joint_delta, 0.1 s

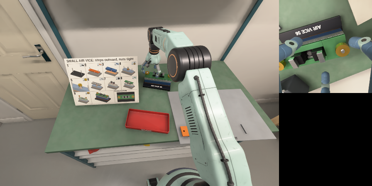R joints -5 56 49 -1 71 -22, 668 62 127, -1 -1 -100, 89 46 -1, 90, tips 0 -53 146, 46 27 147, -46 26 147. Torso joints 315. Base. Head -5 52. Camera 44 203 700, 61 -5 -79, -9 -100 0

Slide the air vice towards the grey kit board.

R500498504500498499499t500500500i500499500m500500500
